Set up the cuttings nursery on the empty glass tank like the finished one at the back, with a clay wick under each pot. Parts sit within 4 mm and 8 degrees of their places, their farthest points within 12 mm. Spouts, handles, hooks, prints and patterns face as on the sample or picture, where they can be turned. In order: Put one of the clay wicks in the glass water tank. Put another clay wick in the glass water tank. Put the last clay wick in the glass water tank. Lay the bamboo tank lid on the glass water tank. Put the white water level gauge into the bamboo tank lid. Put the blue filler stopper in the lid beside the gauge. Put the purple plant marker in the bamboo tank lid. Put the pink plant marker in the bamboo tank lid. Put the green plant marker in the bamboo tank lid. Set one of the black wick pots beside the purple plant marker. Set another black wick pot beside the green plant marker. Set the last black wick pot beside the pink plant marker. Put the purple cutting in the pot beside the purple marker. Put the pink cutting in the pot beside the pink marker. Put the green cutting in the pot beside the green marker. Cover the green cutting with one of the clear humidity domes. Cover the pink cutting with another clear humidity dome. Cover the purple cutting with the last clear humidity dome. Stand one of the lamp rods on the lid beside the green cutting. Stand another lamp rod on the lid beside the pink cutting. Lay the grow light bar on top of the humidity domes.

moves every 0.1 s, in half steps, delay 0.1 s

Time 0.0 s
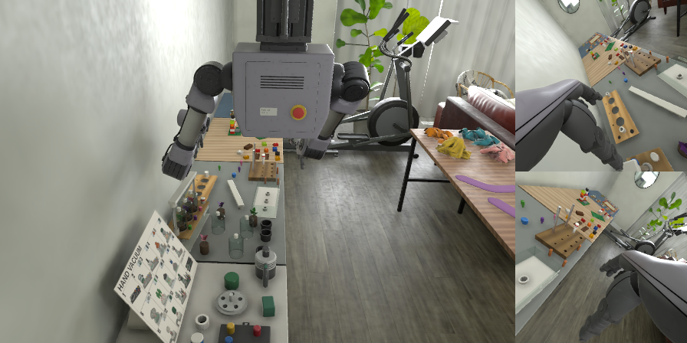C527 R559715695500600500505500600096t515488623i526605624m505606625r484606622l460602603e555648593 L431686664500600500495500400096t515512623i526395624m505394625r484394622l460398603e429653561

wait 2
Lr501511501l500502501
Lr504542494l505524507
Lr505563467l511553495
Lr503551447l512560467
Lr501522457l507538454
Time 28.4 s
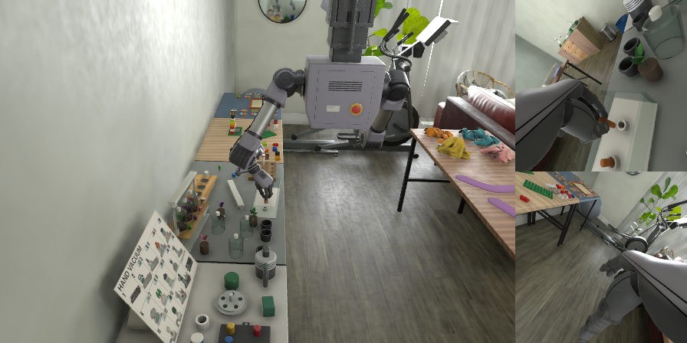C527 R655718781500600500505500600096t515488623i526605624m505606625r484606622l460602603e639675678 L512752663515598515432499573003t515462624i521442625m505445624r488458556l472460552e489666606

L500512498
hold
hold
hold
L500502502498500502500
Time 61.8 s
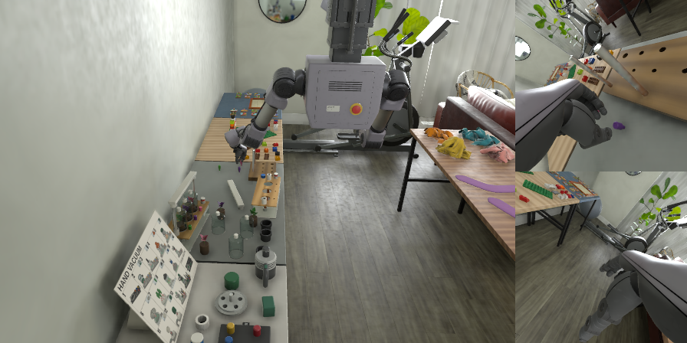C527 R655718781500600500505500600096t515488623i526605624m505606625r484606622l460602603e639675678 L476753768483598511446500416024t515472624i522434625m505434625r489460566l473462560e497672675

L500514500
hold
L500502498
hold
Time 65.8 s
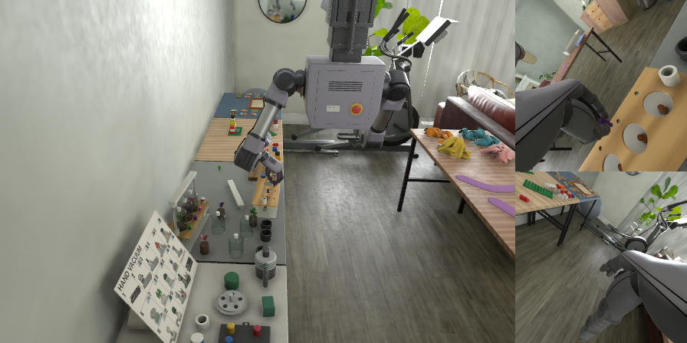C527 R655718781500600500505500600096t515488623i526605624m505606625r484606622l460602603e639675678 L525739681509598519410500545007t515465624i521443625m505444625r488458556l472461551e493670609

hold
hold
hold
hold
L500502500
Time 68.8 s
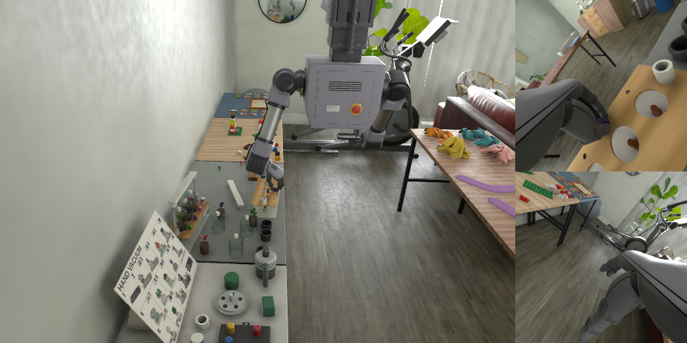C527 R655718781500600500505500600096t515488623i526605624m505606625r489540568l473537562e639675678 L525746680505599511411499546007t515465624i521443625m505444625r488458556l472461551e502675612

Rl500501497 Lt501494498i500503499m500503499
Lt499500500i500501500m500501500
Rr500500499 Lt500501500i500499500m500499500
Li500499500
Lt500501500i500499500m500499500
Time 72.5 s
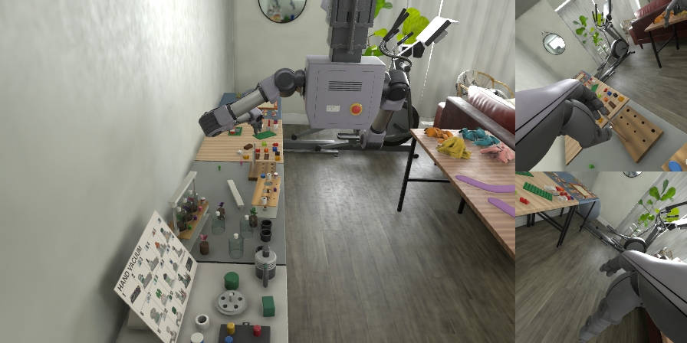C527 R655714777500600506505494600096t515488623i526605624m505606625r489540566l473538560e638677674 L502689734506599516469517406023t515472624i522434625m505434625r489460566l473462560e454640631

R495474398533500499500
R494476374527500498500
R494472376510500499500
R495472382486500502500
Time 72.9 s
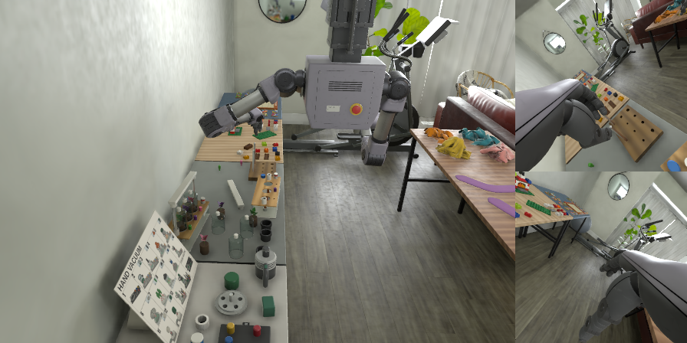C527 R653709755502598521505479598096t515488623i526605624m505606625r489540566l473538560e634685645 L502689734505599516470517406023t515472624i522434625m505434625r489460566l473462560e454641630

R498478393467500503500
R497494423469500502500
R497512455480500501500
R497516477488500502500
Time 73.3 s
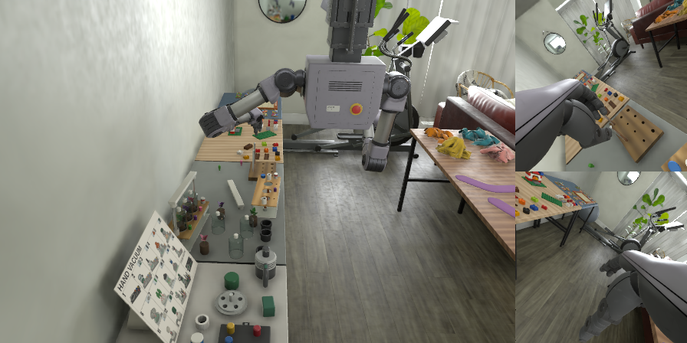C527 R653707737500600502506497600096t515488623i526605624m505606625r489540566l473538560e632685638 L502689734505599516470517406023t515472624i522434625m505434625r489460566l473462560e454641630

hold
hold
hold
hold
B500500502
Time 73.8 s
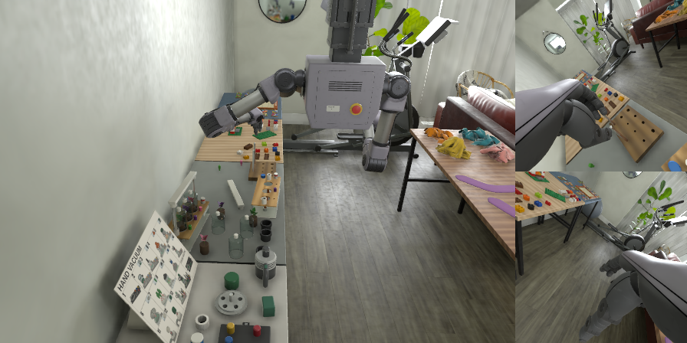C527 R653708736500600500506500600096t515488623i526605624m505606625r489540566l473538560e633685638 L502689734505599516470517406023t515472624i522434625m505434625r489460566l473462560e454641630

B500501506
B501503513
B502505520
B502507526
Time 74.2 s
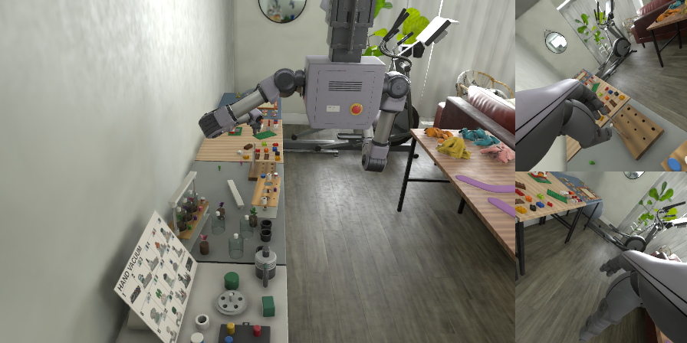C527 R649708738500600500503500600096t515488623i526605624m505606625r489540566l473538560e631685640 L498689732505599516472517405023t515472624i522434625m505434625r489460566l473462560e453641626

B502509533
B503510539
B503511546
B503512551
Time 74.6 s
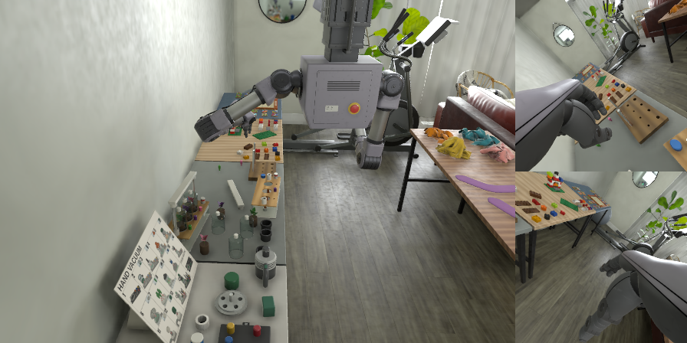C527 R630708747500600500491500600096t515488623i526605624m505606625r489540566l473538560e626685647 L482689722503599517484517403023t515472624i522434625m505434625r489460566l473462560e450641612

B503514556
B504515560
B504516566
B504517569
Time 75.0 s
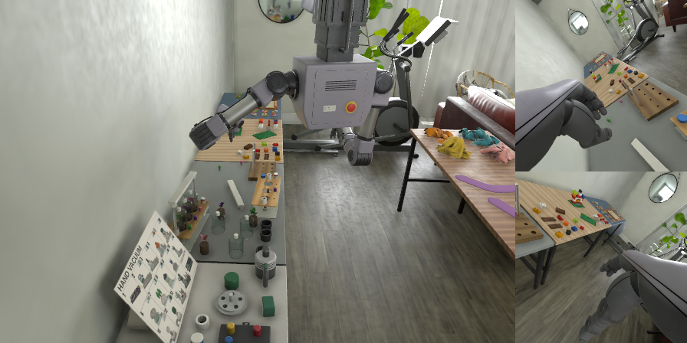C527 R606708754500600500475500597096t515488623i526605624m505606625r489540566l473538560e615685656 L463689706500599517500517401023t515472624i522434625m505434625r489460566l473462560e449641590

B504518573
B505519578
B505520581
R500502500 B505520581
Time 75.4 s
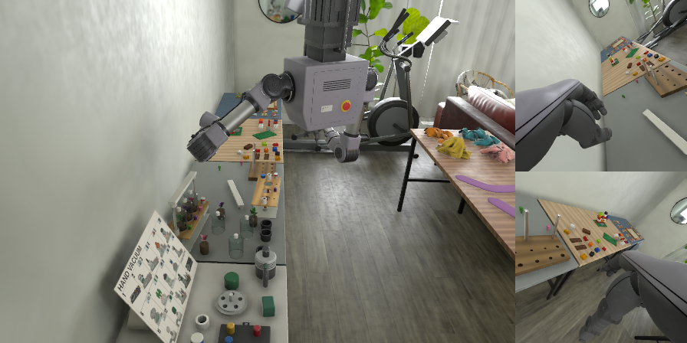C527 R564708758500600500451500587096t515488623i526605624m505606625r489540566l473538560e600685664 L438689675496599517525517405023t515472624i522434625m505434625r489460566l473462560e454641562

B505520582
B504520582
B504521585
B505521583
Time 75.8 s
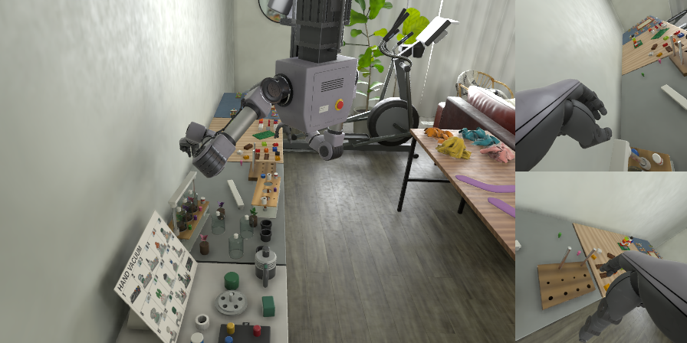C527 R529709752500600500433500574096t515488623i526605624m505606625r489540566l473538560e582685669 L424689643492599515545517413023t515472624i522434625m505434625r489460566l473462560e466641533

B505521585
B505520582
B505520579
B505520578
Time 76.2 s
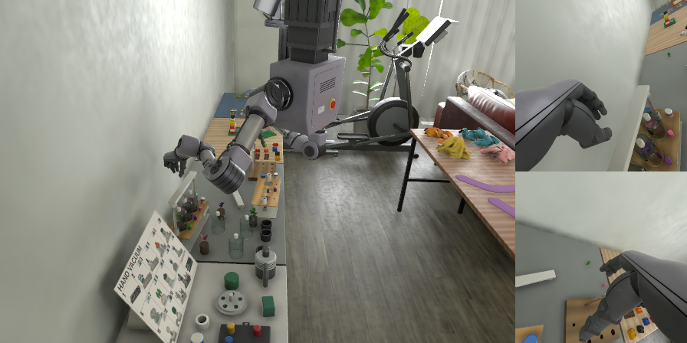C527 R491709736500600500417500555096t515488623i526605624m505606625r489540566l473538560e563685670 L417689605489599513566517427023t515472624i522434625m505434625r489460566l473462560e485641509

B504519576
B504517572
B504516568
B504516564
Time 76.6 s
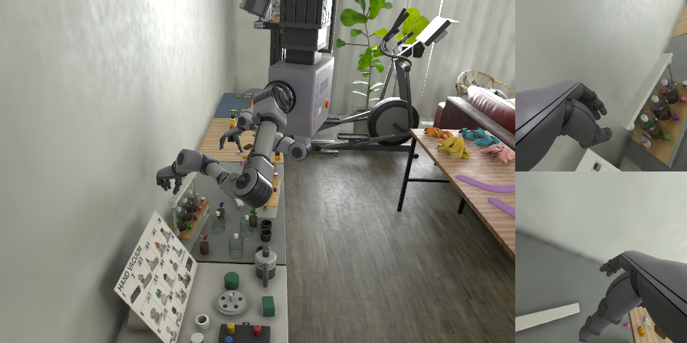C527 R461709714500600500406500535096t515488623i526605624m505606625r489540566l473538560e547685666 L419689570486599510581517444023t515472624i522434625m505434625r489460566l473462560e506641492

B504515558
B503513553
B503512548
B503510543
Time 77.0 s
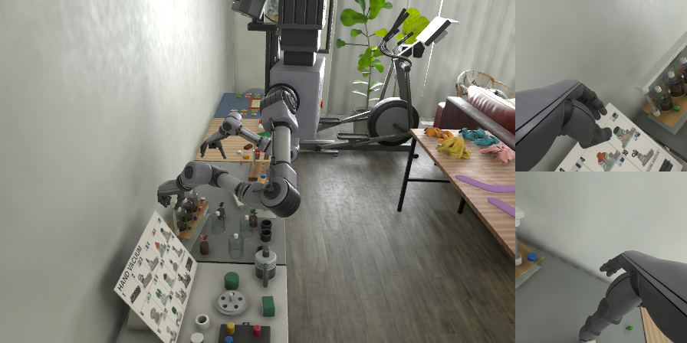C527 R442709693500600500402500518096t515488623i526605624m505606625r489540566l473538560e536685661 L425689544485599508589517458023t515472624i522434625m505434625r489460566l473462560e524641483

B503509536
B502507530
B501506523
B501504517
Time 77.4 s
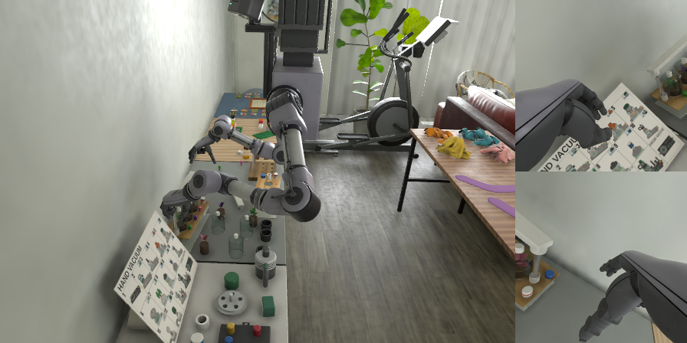C527 R433709679500600500400500508096t515488623i526605624m505606625r489540566l473538560e530685657 L431689529484599506593517468023t515472624i522434625m505434625r489460566l473462560e535641479

B501502510
hold
hold
hold
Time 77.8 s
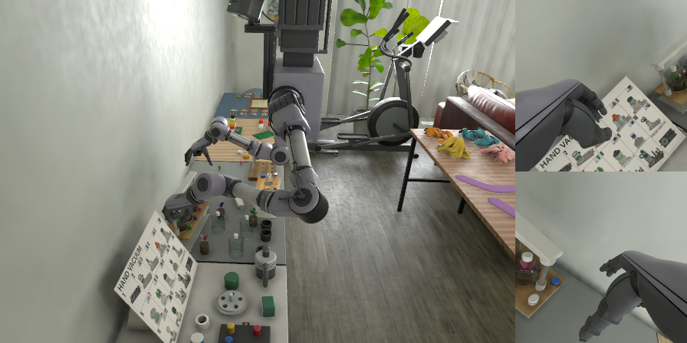C527 R431709676500600500400500505096t515488623i526605624m505606625r489540566l473538560e529685657 L433689525484599505594517470023t515472624i522434625m505434625r489460566l473462560e537641478

hold
R508504517502504502500t500502501i500498501m500498500
R517512537503512505500t500505501i499495501m500494500
R531524567507520509500t500509501i499491501m500491500
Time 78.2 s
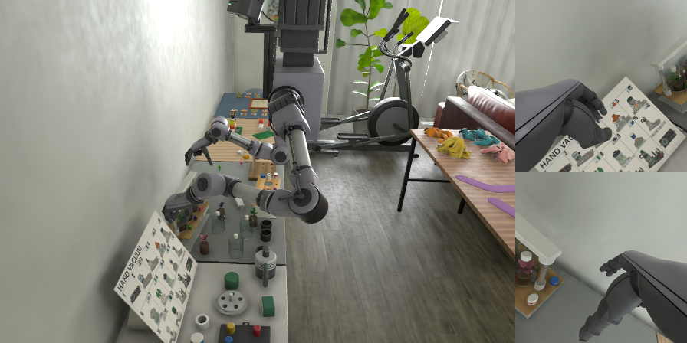C527 R432709679499600501400499508096t515489623i526604625m505605625r489540566l473538560e532685660 L433689525484599505594517470023t515472624i522434625m505434625r489460566l473462560e537641478

R539532591510526512500t500510501i499490500m500489500
R545538606512530514500t500511500i499490500m500489500
R545540606512532516500t500511500i499490500m500489500
R547540606512534514500t500511500i499490500m500489500
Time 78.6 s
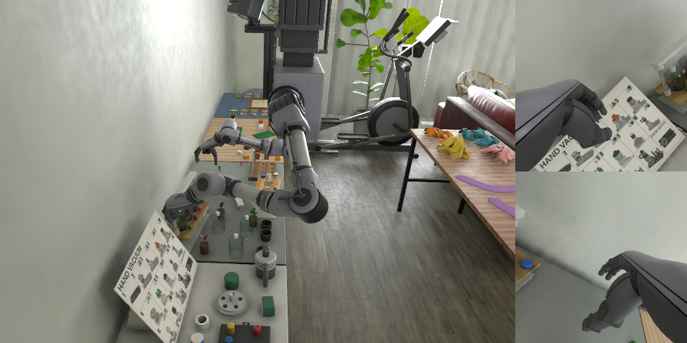C527 R441717701490599510405487530071t515504624i524590626m505590625r489540566l473538560e549682679 L433689525484599505594517470023t515472624i522434625m505434625r489460566l473462560e537641478

R548540610512534512500t500511500i499490500m500489500
R545540608511532510500t500511500i499489500m500489500
R545542610507534507500t500510500i499489500m500489500
R544542614506536503500t500510500i499489500m500489500
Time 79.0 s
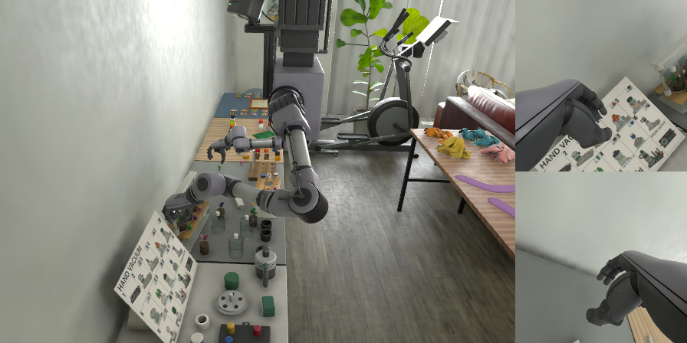C527 R450725723487597519415479549048t515515624i523578626m505578625r489540566l473538560e559674697 L433689525484599505594517470023t515472624i522434625m505434625r489460566l473462560e537641478

R543538609504534501500t500509500i499494500m500493500
R543538609501536496500t500508500i499494500m500495500
R544540612497536492500t500503500m500496500
R540538611496536489500t500501499i500497499m500498499
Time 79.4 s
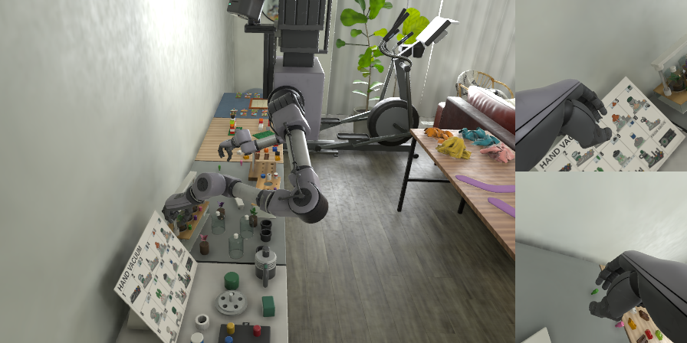C527 R460734747493597522430479569028t515526625i522568626m505569625r489540566l473538560e557668709 L433689525484599505594517470023t515472624i522434625m505434625r489460566l473462560e537641478

R540538613494538487500t500509497i500494498m500494498r500500498l500500498
R540538613492538485500t500502500i500499500m500499500r500499500l500500499
R542540615490538484500t500506499i500497500m500497500r500500499l500500499
R540540611488536484500t501510498i500495499m500496499r500500497l500500497
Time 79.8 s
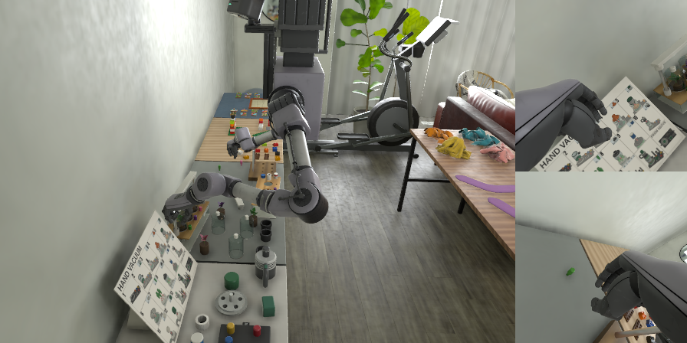C527 R470742772508598516450490586020t515530623i522564625m505565624r489540565l473538559e548665717 L433689525484599505594517470023t515472624i522434625m505434625r489460566l473462560e537641478

R536538600490532486500t500497501i500502501m500502501r500500501l500500501
R526538573494524489500i500504501
R513536536497514493500m500504501
R505528509
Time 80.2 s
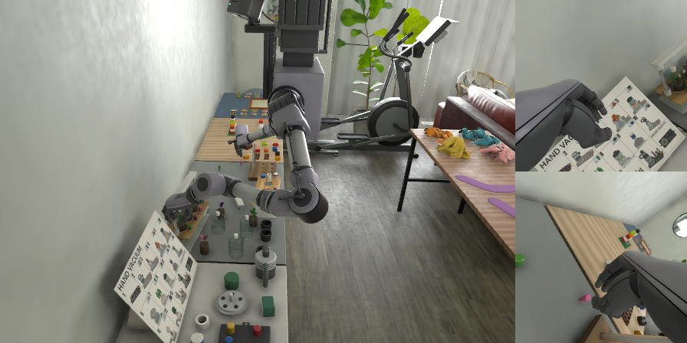C527 R477751791519598506470500595023t515528624i522566626m505566625r489540566l473538559e533667718 L433689526484599505594517470023t515472624i522434625m505434625r489460566l473462560e537641478

hold
R500504498500500498500
hold
hold
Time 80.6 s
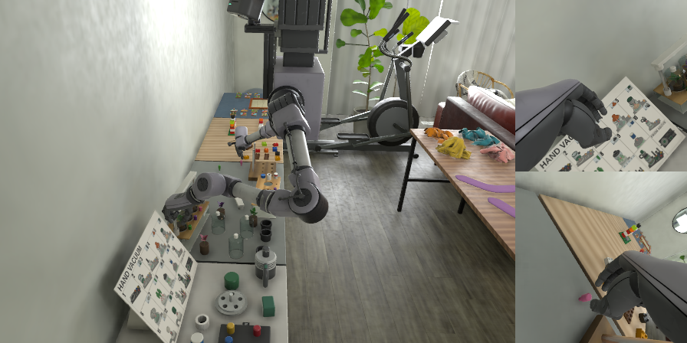C527 R477753791520598506470500595024t515527624i522566626m505566625r489540566l473538560e531668717 L433689525484599505594517470023t515472624i522434625m505434625r489460566l473462560e537641478

hold
R498514498
R499528496
R501534496
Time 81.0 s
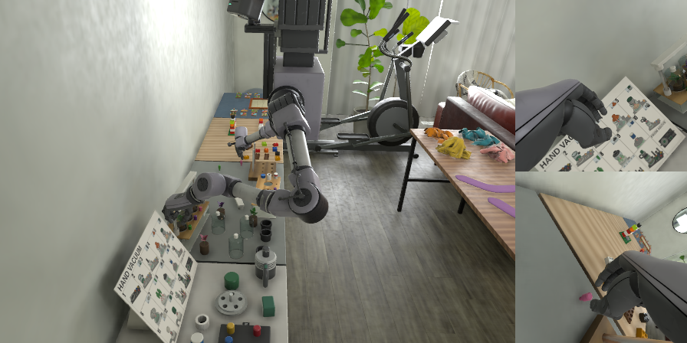C527 R477756790520598506470500595024t515527624i522566626m505566625r489540566l473538560e528669715 L433689525484599505594517470023t515472624i522434625m505434625r489460566l473462560e537641478

R500534500t500503500i500497500m500499500
R500522500t500506500i499494500m500495500
R500510500
Rt500505500i499494500m500495500
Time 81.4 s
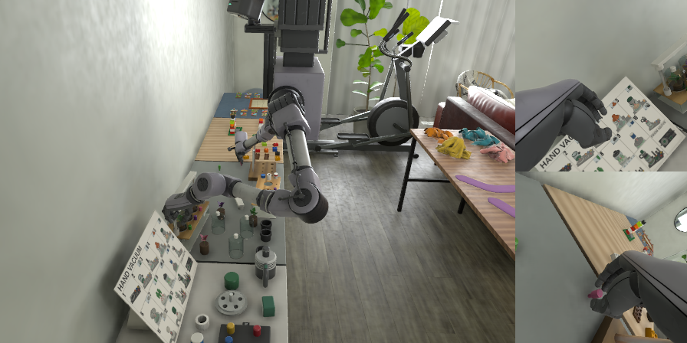C527 R477761790520598506470500595015t515532625i522561626m505562625r489540566l473538560e522670713 L433689525484599505594517470023t515472624i522434625m505434625r489460566l473462560e537641478

Rt500505500i499494500m500495500
Rt500505500i499493500m500495500
Rt500500499i500499499m500495500
R500500498m500495500
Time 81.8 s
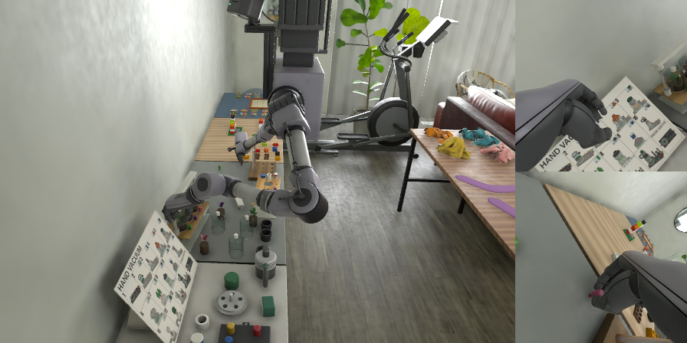C527 R477761790520598506470500595010t515533625i521558627m505557626r489540566l473538560e522670713 L433689525484599505594517470023t515472624i522434625m505434625r489460566l473462560e537641478

R500496498t501507498i499494498m500499499
R500478498t501513497i499491498m500499498r500501498l500500498
R497460492502502500500t501514497m500498498r500500497
R492448456508504501500r500500497l500500497
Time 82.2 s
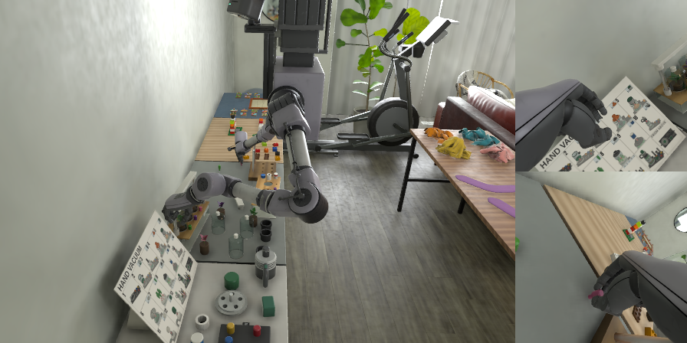C527 R477758790520598507470500596008t515534624i521557626m505557625r489540565l473538559e528669714 L433689525484599505594517470023t515472624i522434625m505434625r489460566l473462560e537641478

R488446419514506504500i499491497m500496498r500500497
R486456391519510505500t502513496i499490497m500495498r500500497l500500498
R485464381521512505500t502514495i499489496m500494497r500500497l500500498
R494468378519512505500t502515495r500500497l500500498
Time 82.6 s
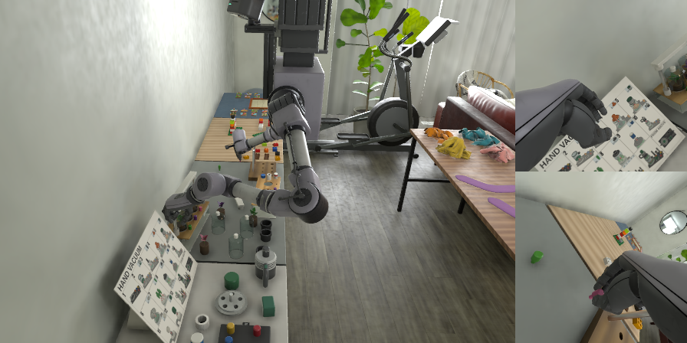C527 R474746769518597519477485596007t514535625i521557626m505557625r489540561l473538556e543673708 L433689525484599505594517470023t515472624i522434625m505434625r489460566l473462560e537641478

R508470378516512502500i499489496r500501497l500500498
R529472383510514501500m500495498r500501497l500501498
R546474392502514502500l500501498
R564474398498514502500
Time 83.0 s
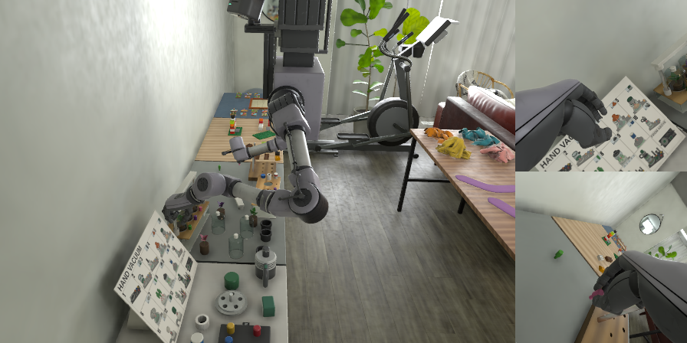C527 R479739744518595525487477597007t514535625i521557626m505557625r488541557l473539553e552678692 L433689525484599505594517470023t515472624i522434625m505434625r489460566l473462560e537641478

R575476404494514499500t503515496r500501499l500501498
R582478411490514499500
R589480418486514500500
R592482423486514500500
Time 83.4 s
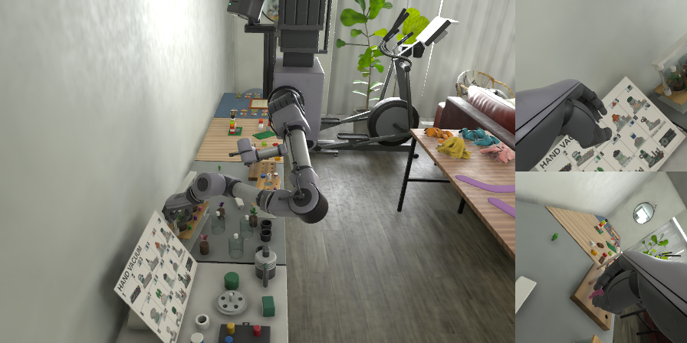C527 R494735727519596518496482598007t514535625i521557626m505557625r488542556l472540551e568675679 L433689525484599505594517470023t515472624i522434625m505434625r489460566l473462560e537641478

R596482425484514498500
R596482425484514498500
R594486427486514500500
R585508432486512500500
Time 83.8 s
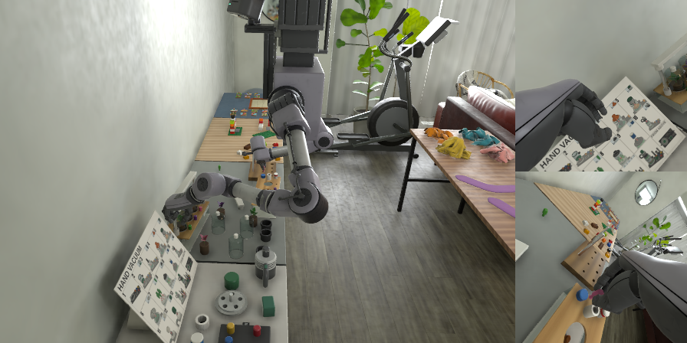C527 R515730710520598506506493600007t514535625i521557626m505557625r488542556l472540551e584667665 L433689526484599505594517470023t515472624i522434625m505434625r489460566l473462560e537641478

R571532444488510500500
R543546466492506499500
R518548487
R502532498
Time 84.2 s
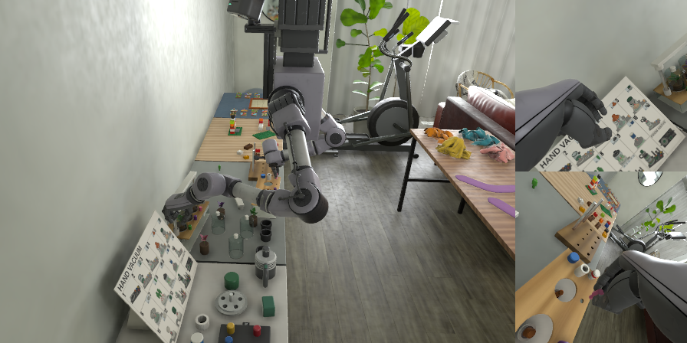C527 R528738699521598498512500599007t514535625i521557626m505557625r488542556l472540551e589662657 L433689525484599505594517470023t515472624i522434625m505434625r489460566l473462560e537641478

R500512500
hold
hold
R500500500500500502500t504515495i499489496r500501499l500501500
R500502500501500506500
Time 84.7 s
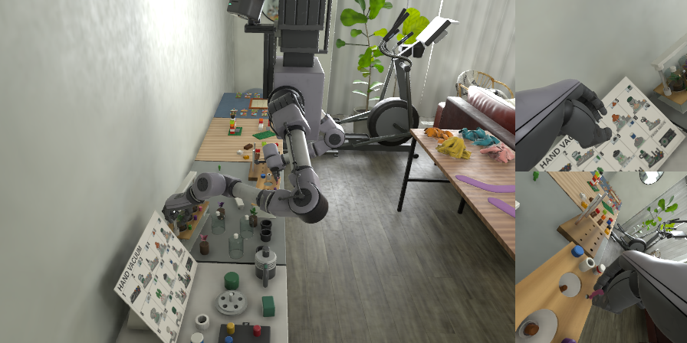C527 R528740699521598497512500599007t514535625i521557626m505557625r488542556l472540551e589662657 L433689525484599505594517470023t515472624i522434625m505434625r489460566l473462560e537641478

R500506498503500510500
R502508498503500510500
R502510498503500508500
R500510500
